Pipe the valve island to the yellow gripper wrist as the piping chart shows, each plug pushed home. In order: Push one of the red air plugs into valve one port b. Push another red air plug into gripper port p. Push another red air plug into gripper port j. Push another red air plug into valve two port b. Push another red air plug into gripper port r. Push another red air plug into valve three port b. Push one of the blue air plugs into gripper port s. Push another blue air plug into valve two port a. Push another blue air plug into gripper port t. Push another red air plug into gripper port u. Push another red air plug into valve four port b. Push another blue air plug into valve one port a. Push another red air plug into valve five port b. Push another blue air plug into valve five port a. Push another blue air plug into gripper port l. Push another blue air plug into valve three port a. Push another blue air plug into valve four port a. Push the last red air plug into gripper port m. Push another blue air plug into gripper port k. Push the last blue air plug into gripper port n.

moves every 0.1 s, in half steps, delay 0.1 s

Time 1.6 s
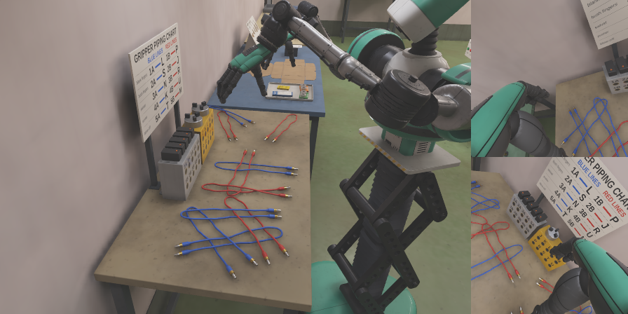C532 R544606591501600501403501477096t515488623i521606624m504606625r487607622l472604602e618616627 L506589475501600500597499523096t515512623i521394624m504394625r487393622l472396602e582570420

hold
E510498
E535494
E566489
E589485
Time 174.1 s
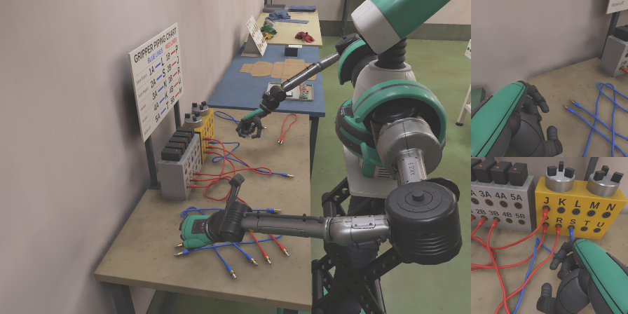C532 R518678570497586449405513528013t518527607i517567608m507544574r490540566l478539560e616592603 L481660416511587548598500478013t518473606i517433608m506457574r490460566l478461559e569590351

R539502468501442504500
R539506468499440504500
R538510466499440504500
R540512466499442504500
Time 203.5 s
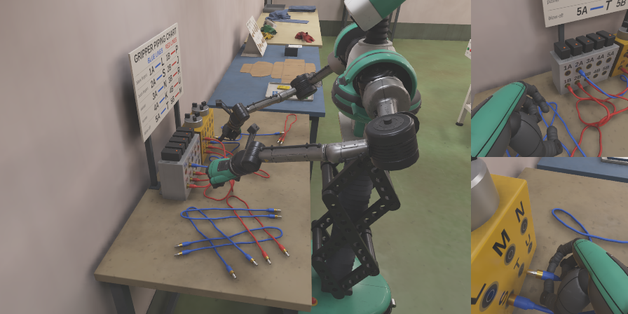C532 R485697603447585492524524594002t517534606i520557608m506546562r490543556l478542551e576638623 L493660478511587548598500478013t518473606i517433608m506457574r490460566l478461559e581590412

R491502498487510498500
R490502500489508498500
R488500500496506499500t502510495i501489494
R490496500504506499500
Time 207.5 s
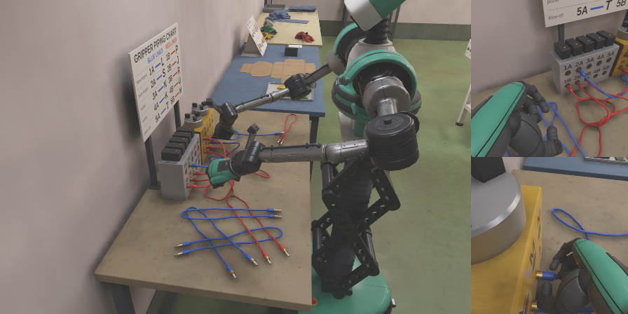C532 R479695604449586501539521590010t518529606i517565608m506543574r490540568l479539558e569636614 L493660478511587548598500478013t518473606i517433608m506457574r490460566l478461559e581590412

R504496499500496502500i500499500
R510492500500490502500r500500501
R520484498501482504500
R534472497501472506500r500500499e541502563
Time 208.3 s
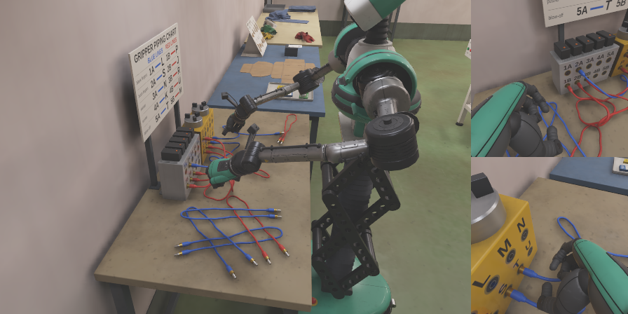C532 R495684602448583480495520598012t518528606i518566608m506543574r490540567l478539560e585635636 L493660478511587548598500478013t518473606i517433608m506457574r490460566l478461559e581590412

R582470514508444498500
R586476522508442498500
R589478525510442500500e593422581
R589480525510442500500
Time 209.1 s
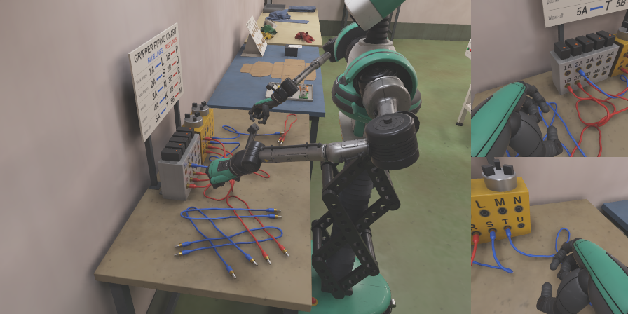C532 R533679611476589462424507564012t518528606i518566608m506543574r490540566l478539560e622604664 L493660478511587548598500478013t518473606i517433608m506457574r490460566l478461559e581590412

R584520524518444497500
R584522524516446499500
R577528519515454501500
R568536513511464502500
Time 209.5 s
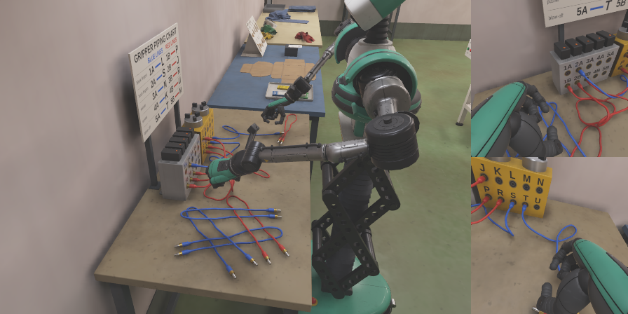C532 R551685615489594467406501533012t518528606i518566608m506543574r490540566l478539560e632588664 L493660478511587548598500478013t518473606i517433608m506457574r490460566l478461559e581590412

R556544507506476501500
R545550501
R532548496502498500500
R522536496
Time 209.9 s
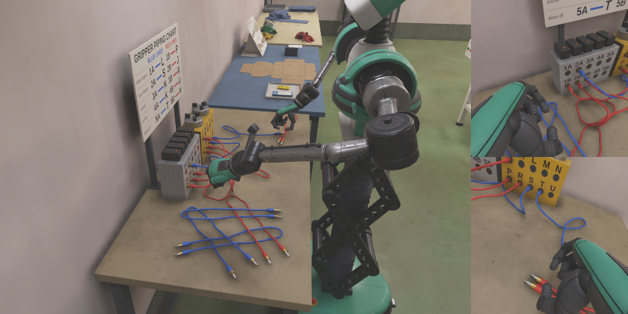C532 R559693615492594468403500526012t518528606i518566608m506543574r490540566l478539560e633589664 L493660478511587548598500478013t518473606i517433608m506457574r490460566l478461559e581590412

R514522497500500500500
hold
hold
hold
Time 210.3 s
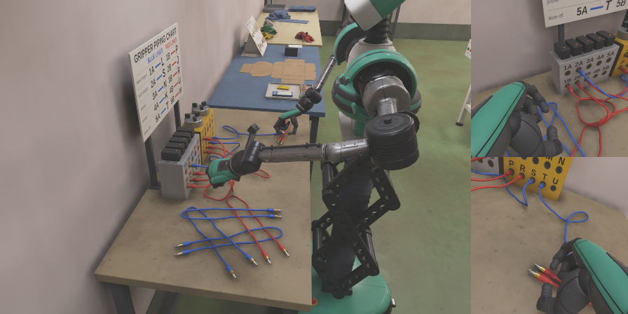C532 R561696615492594468403500526012t518528606i518566608m506543574r490540566l478539560e632590664 L493660478511587548598500478013t518473606i517433608m506457574r490460566l478461559e581590412

hold
R498512500504504507500
R498524498505508515500
R499532496506510519500
R499534496506510519500
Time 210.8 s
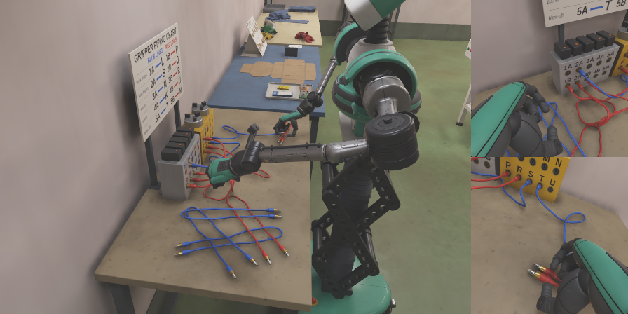C532 R560701615482594471405491530012t518528606i518566608m506543574r490540566l478539560e631596664 L493660478511587548598500478013t518473606i517433608m506457574r490460566l478461559e581590412

R503530495
R506522497501502504500
R515516495500500500500
R523514493i499503503
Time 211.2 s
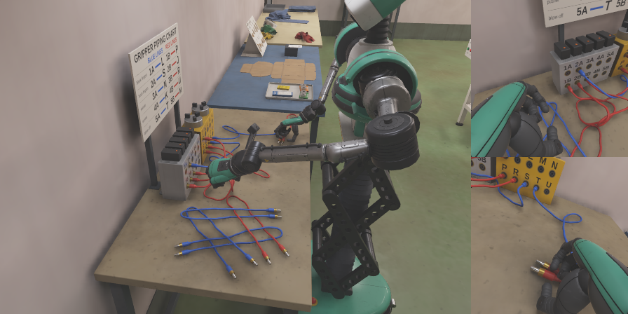C532 R562704614475593473407484532012t518528606i518565605m506543574r490540566l478539560e630600664 L493660478511587548598500478013t518473606i517433608m506457574r490460566l478461559e581590412

R531514492
R527508493i499503503
R527506493
R527506493i499500501
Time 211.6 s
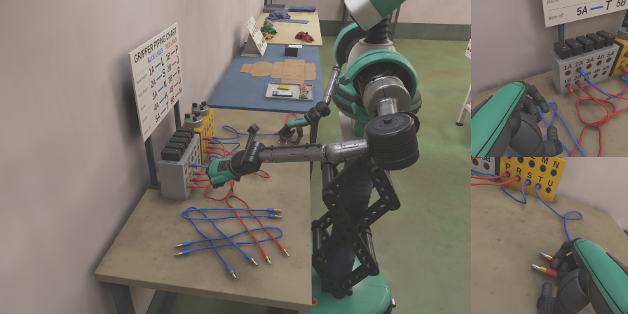C532 R567705612475593473407484532012t518529606i517569609m506543574r490540566l478539560e631600664 L493660478511587548598500478013t518473606i517433608m506457574r490460566l478461559e581590412

R523504493498500492500t499498501
R517502495495500485500i500499499
R506498499492500481500t498496501i500498499
R498496502492500479500
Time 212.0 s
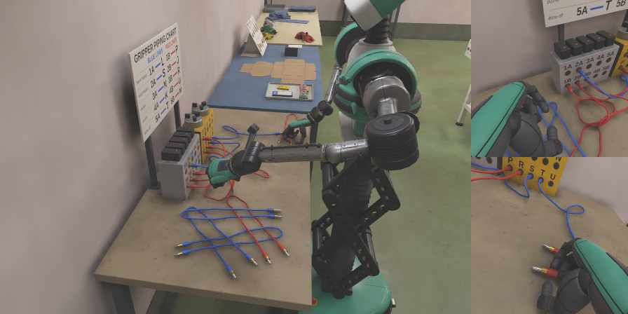C532 R570705611484594471406494533013t517528606i517568608m506543574r490540566l478539560e631598664 L493660478511587548598500478013t518473606i517433608m506457574r490460566l478461559e581590412

R496496501495500487500
Rt500501500
Rt501501500
hold
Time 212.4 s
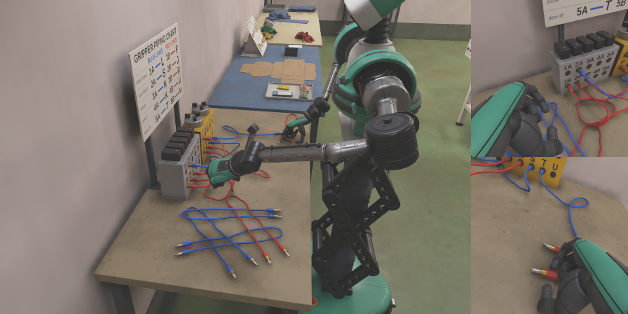C532 R570705611489594469405500533013t517527607i517567608m506543574r490540566l478539560e631597664 L493660478511587548598500478013t518473606i517433608m506457574r490460566l478461559e581590412

R500498500
R500492500
R498484502
R491476506500502500500
R480472510500504500500
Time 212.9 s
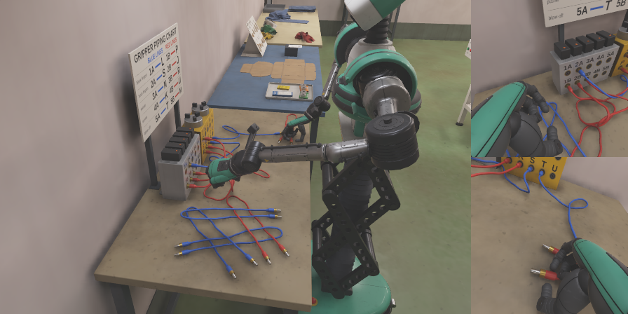C532 R569702612489594469406500533013t517527607i517567608m506543574r490540566l478539560e632594664 L493660478511587548598500478013t518473606i517433608m506457574r490460566l478461559e581590412

R463472518500508500500
R452476524500510500500
R457484521500508500500
R470490514498506500500
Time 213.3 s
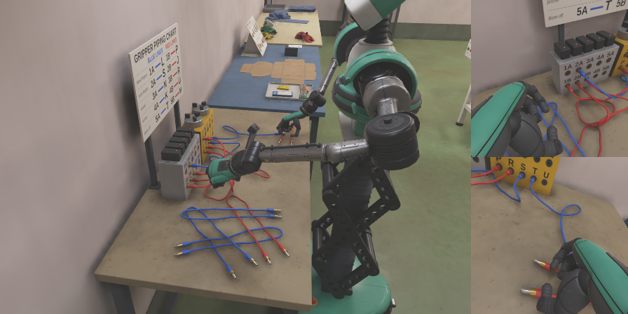C532 R561697615487594470408500538013t517527607i517567608m506543574r490540566l478539560e632592664 L493660478511587548598500478013t518473606i517433608m506457574r490460566l478461559e581590412

R485494507
hold
hold
hold
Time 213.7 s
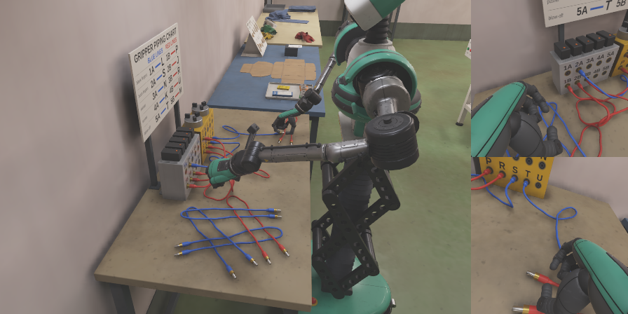C532 R559696617487594469408500540013t517527607i517567608m506543574r490540566l478539560e631592664 L493660478511587548598500478013t518473606i517433608m506457574r490460566l478461559e581590412

hold
R500502500
hold
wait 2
R498508500502500500500
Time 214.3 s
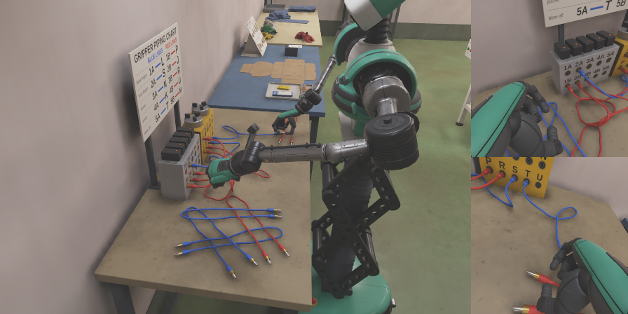C532 R559697617487594469408500540013t517527607i517567608m506543574r490540566l478539560e631593664 L493660478511587548598500478013t518473606i517433608m506457574r490460566l478461559e581590412

R496518501502498500500
R494526499500496500500
R492532500500496500500
R494530501
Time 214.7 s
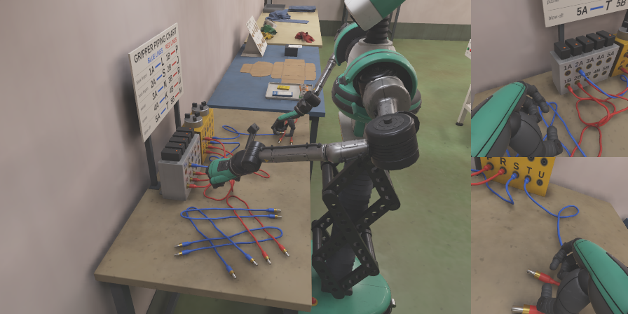C532 R558701617487594469408500538013t517527607i517567608m506543574r490540566l478539560e630597664 L493660478511587548598500478013t518473606i517433608m506457574r490460566l478461559e581590412

R496524501t500503500i500497500
R500518500t500505500i501494500
R502518500
Ri501494499
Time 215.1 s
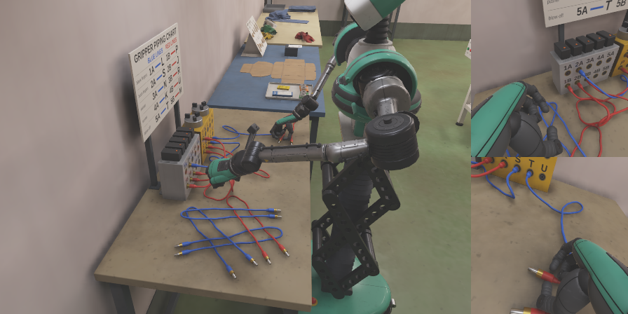C532 R557706617488594469407500538007t518531606i518562608m506543574r490540566l478539560e629601664 L493660478511587548598500478013t518473606i517433608m506457574r490460566l478461559e581590412

Ri501495500
Rt499502500i500495500
Rt499499501i499500500
Rt500507497i501493496m500500499r500500498l501500499
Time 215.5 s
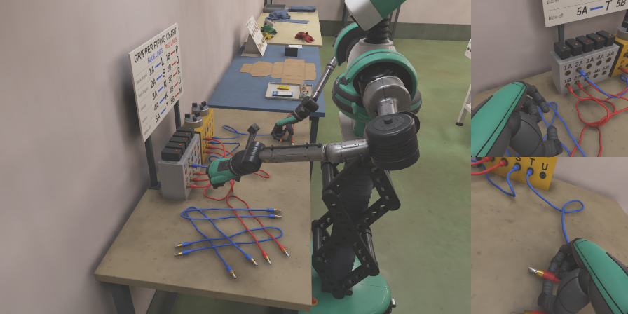C532 R557706617487594469407500538004t518532606i518558608m506543574r490540566l478539560e629601664 L493660478511587548598500478013t518473606i517433608m506457574r490460566l478461559e581590412

Rt501515492i503487491m500500497r500500497l501500497
Rt502520488i504482487r500500497
R500502500t502518490m500500497r500500497l500500497
Rt502519490i504481489m500500497r500500497l500500498
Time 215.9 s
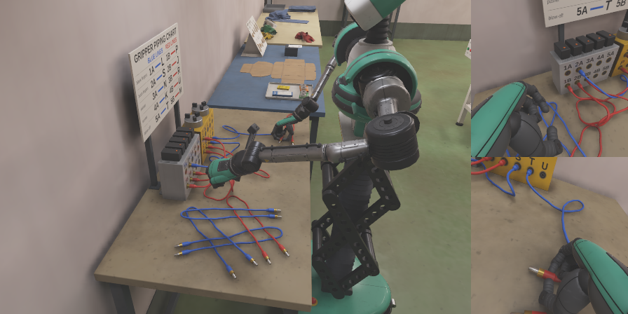C532 R557706617488594470407500538000t518535604i519557606m507543571r490540563l479540557e629601664 L493660478511587548598500478013t518473606i517433608m506457574r490460566l478461559e581590412

R500500500t502518491i504482490m500500497r500500497l500500498
R500496500t502519490i504481489m500500497r500500497l501501498
R500490498t502519489i504481488m500500497r500500497l501501498
R498480488t502518489i504482488m500500497l500501498
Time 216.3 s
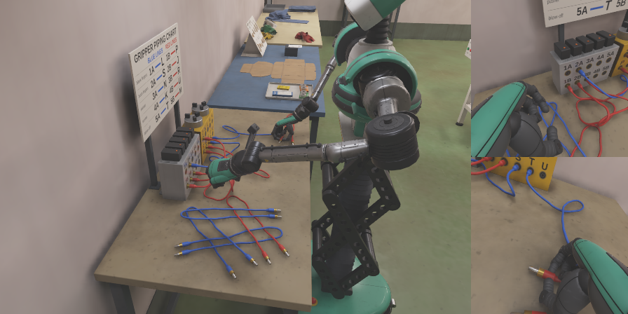C532 R557706617488594470407500538000t518535605i519557607m507543568r490540560l479540554e629600664 L493660478511587548598500478013t518473606i517433608m506457574r490460566l478461559e581590412

R496472478t501513493i503486492m500500497r500501497l500500498
R494466460t501509496i502490495m500500497l500500498
R491466445500498500500t501508496i502491495l500501498
R488472431m500501498r499501499
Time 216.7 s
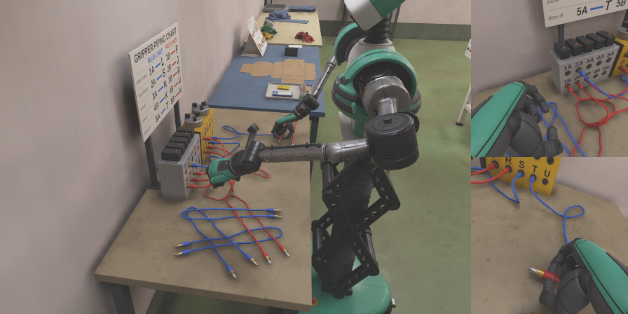C532 R556700610487594470407500538001t518534606i519557608m507543564r490541557l479541552e628600664 L493660478511587548598500478013t518473606i517433608m506457574r490460566l478461559e581590412

R487480423r499502499
R485488415e465558489
R485494411e458566484
R484494409e455572476
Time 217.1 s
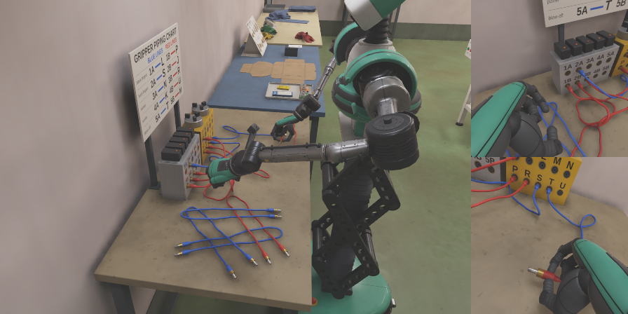C532 R553696594487594470407500537001t518534606i519557608m507544562r490542556l478542551e622612662 L493660478511587548598500478013t518473606i517433608m506457574r490460566l478461559e582590412

R486494409
R484494409
R484494409
R485494411
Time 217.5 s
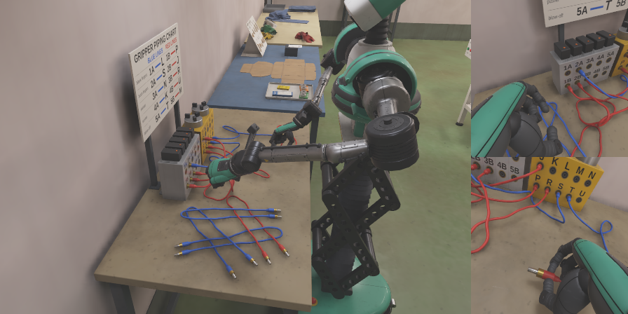C532 R550695575487594469407499537001t518534606i519557608m507544562r490542556l478542551e613628653 L493660478511587548598500478013t518473606i517433608m506457574r490460566l478461559e582590412

R485494413e452564442
R484490420e452552442
R483482432
R480464461500500498500
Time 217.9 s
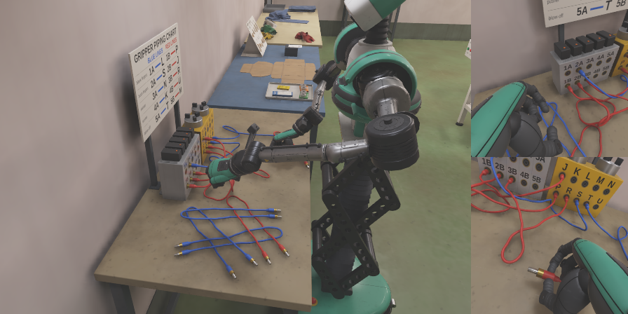C532 R546693557487594470407499537001t518534606i519557608m507544562r490542556l478542551e603639642 L493660478511587548598500478013t518473606i517433608m506457574r490460566l478461559e581590412

R478448492
R473440520498504500500
R469444539496512501500
R463458550492526500500
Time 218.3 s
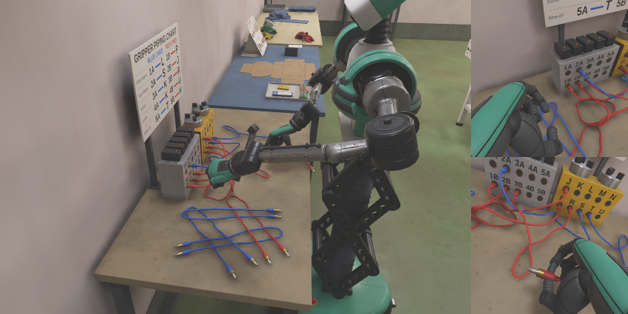C532 R541682557487594469408500540001t518534606i519557608m507544562r490542556l478542551e601637643 L493660478511587548598500478013t518473606i517433608m506457574r490460566l478461559e581590412

R458474557490536500500e501484516
R457488561486544501500e502488512
R455494564486548503500
R455498564487550505500
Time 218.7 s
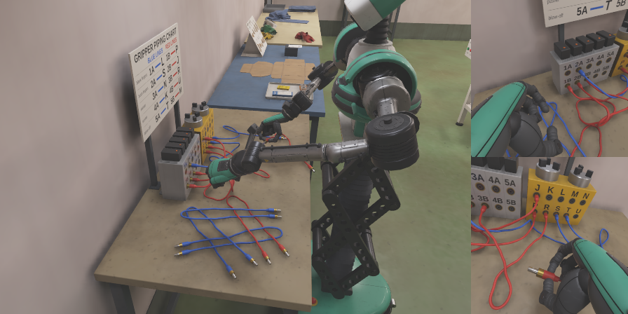C532 R531678570476591466425506566001t518534606i519557608m507544562r490542556l478542551e601635646 L493660478511587548598500478013t518473606i517433608m506457574r490460566l478461559e581590412

R454496564487550505500
R453498562487552505500
R455502562489552504500
R453508562492552502500t502509495i501489493m500501500r500501500e485510485
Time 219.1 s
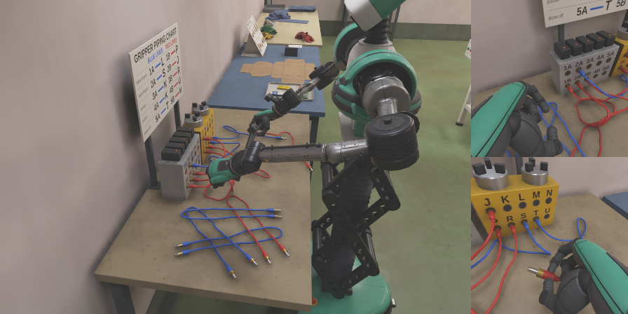C532 R521677582463587468451511586001t518534606i519557608m507544562r490542556l478542551e602637644 L493660478511587548598500478013t518473606i517433608m506457574r490460566l478461559e582590412

R452512565492552500500t502508496i501490494e478508482
R452512565492552500500t502509495
R454514564494550499500t501509496
R452514565494550499500t501511495i502489493
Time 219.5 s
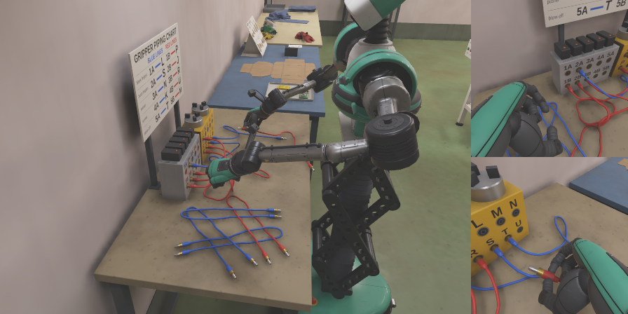C532 R510680596453586479486517598002t519534606i518557608m507545562r490543556l478542551e597639639 L493660478511587548598500478013t518473606i517433608m506457574r490460566l478461559e581590412

R451516561492548502500t501513494i503487492
R447520551494540501500t502515492i504485490
R441522542496528501500t502517490i504483489e457502470
R440526528498516500500t502519489i504482487e458496474
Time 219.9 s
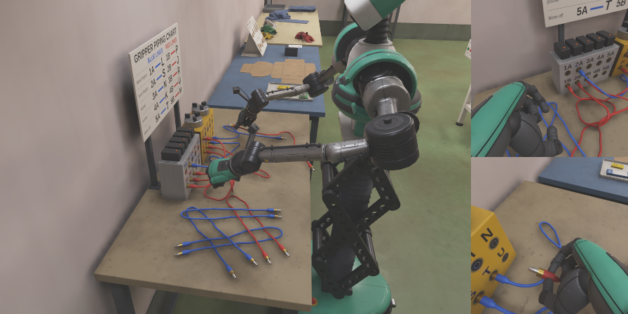C532 R497685610448585491519522596001t519535606i519556607m507545562r490543556l478542551e590641632 L493660478511587548598500478013t518473606i517433608m506457574r490460566l478461559e581590412

R444532517t503520488i505481486
R457538510
R473540505
R484530503
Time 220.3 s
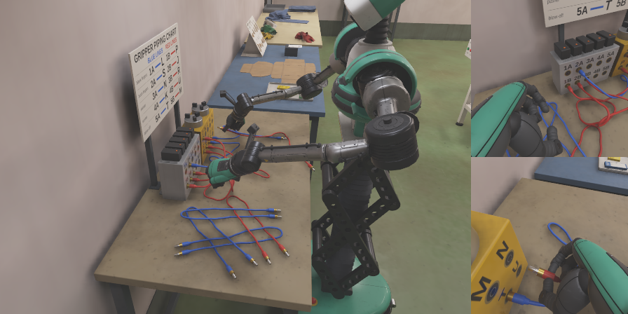C532 R488692613448585493522522595001t519535605i519556607m507545562r490543556l478542551e583641627 L493660478511587548598500478013t518473606i517433608m506457574r490460566l478461559e581590412

R492520502
R496510501t502518490i504482488
Rt501513493i503486492m500500499r500501499
Rt501509496i502490495l500501499
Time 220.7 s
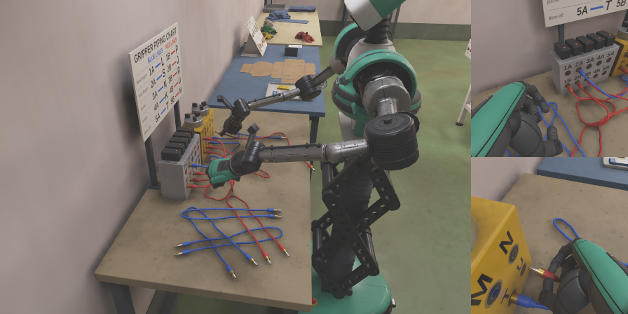C532 R486696613448585493522522595001t519535605i519556607m507545562r490543556l478542551e583641626 L493660478511587548598500478013t518473606i517433608m506457574r490460566l478461559e581590412

Rt501508496i502491495
hold
R500502500498498498500m500500501l500499501
R498502500494496499500
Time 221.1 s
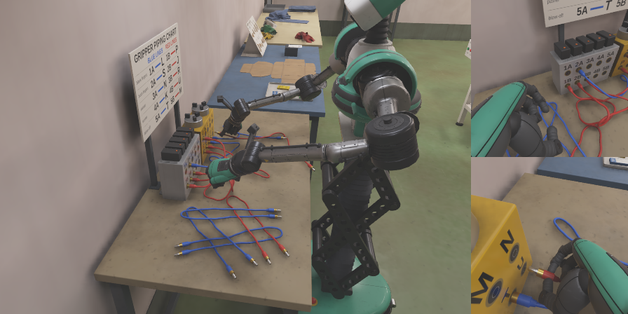C532 R486696613448585492521522595002t519534606i519557608m507545562r490544555l478543550e583641626 L493660478511587548598500478013t518473606i517433608m506457574r490460566l478461559e581590412

R496504503489492498500
R496504503487490496500
R493504504489492498500
R488502502494494499500
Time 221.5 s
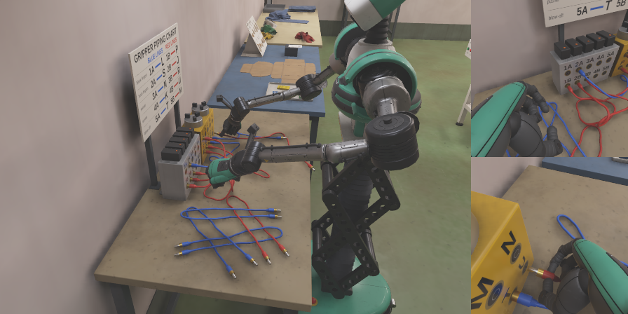C532 R486697613450585483517528594002t519534606i519557608m507545562r490544555l478542551e584641627 L493660478511587548598500478013t518473606i517433608m506457574r490460566l478461559e581590412

R488498500500500500500
R490494500506506499500
R492494500510510500500
R494492499512510500500t501509495i501489493r500499501
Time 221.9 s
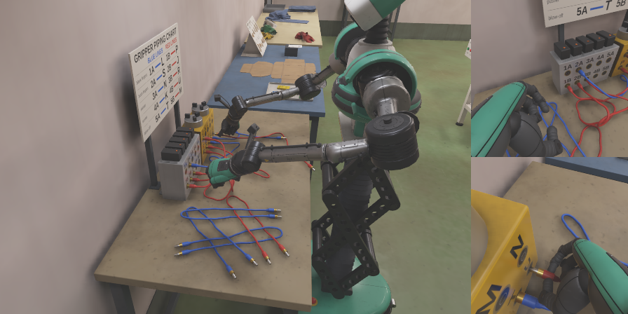C532 R483697613450586485518527595002t519534606i519557608m507545562r490544555l478542551e581640625 L493660478511587548598500478013t518473606i517433608m506457574r490460566l478461559e581590412

R492492500510506500500t501511494i502487492
R492496502506504501500t502514493i503485491
R492496502t503516491i504484489
Rt503518490i504482488
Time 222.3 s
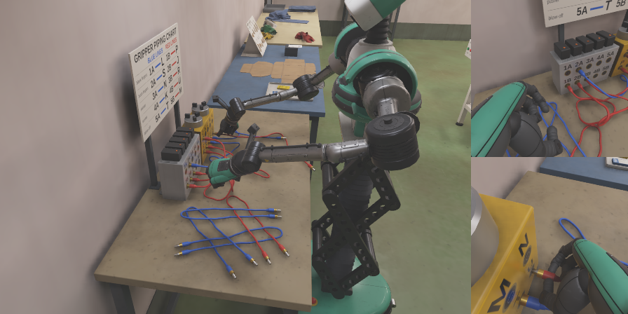C532 R483696613450586492522522595002t518535606i519557608m507545562r490543556l478542551e579640623 L493660478511587548598500478013t518473606i517433608m506457574r490460566l478461559e581590412

Rt503520488i504480486
hold
hold
R488496502500502500500
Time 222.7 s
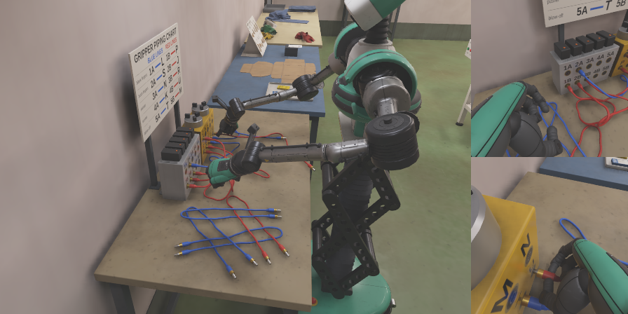C532 R482696613450586492522522595001t518535606i519557607m507545562r490543556l478542551e579640623 L493660478511587548598500478013t518473606i517433608m506457574r490460566l478461559e581590412

R480496504500504500500
R473494505500504502500
R468494504500504502500
R470494504t504521487i504479486
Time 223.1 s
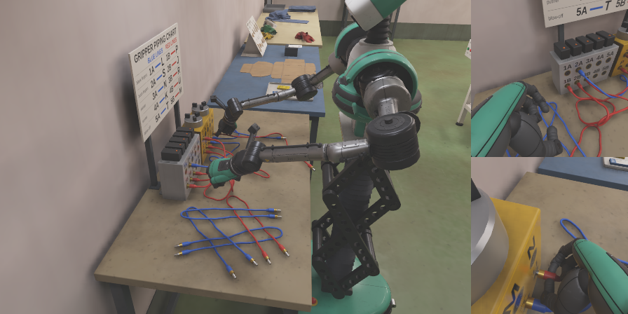C532 R480696614450586494525521594001t516535605i519557607m507545562r490543556l478542551e576639620 L494660478511587548598500478013t518473606i517433608m506457574r490460566l478461559e581590412

hold
R490496502
R500496500500496502500e505498515
R504496499500494500500
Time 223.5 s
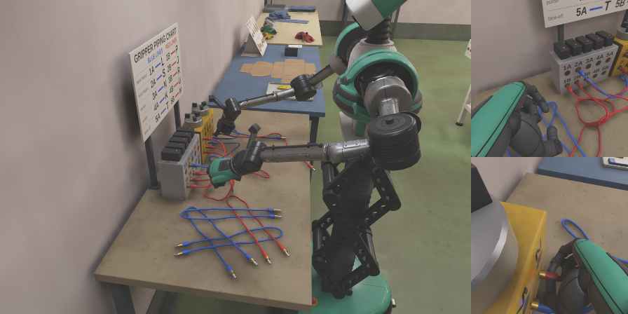C532 R480696614449586494525521594001t515535605i519557608m507545562r490543556l478542551e576639621 L493660478511587548598500478013t518473606i517433608m506457574r490460566l478461559e581590412

R506496497500494500500
hold
R504496497
hold
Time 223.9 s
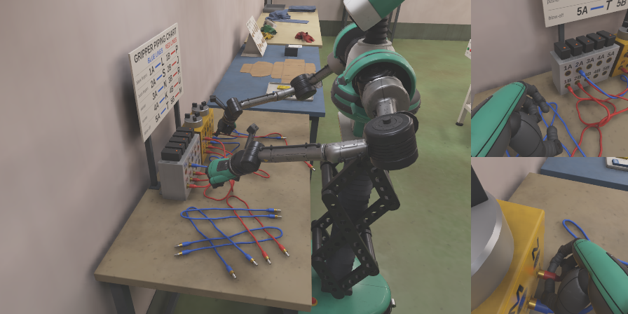C532 R480696614450586493523521595001t516535606i519557608m507545562r490543556l478542551e577639623 L493660478511587548598500478013t518473606i517433608m506457574r490460566l478461559e581590412

hold
Rt502511494i502488493
Rt499500500i500499500
Rt500499500i500501500
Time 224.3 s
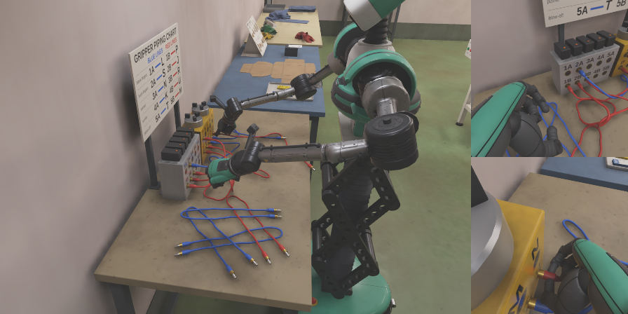C532 R480696614450586493522521595002t516535606i518557609m507545562r490543556l478542551e577639623 L493660478511587548598500478013t518473606i517433608m506457574r490460566l478461559e581590412

Rt500498500i501501500
Rt500498499i500501499
Rt500497499i500501499
Rt500495500i499506499m500499504r500498503l501499503
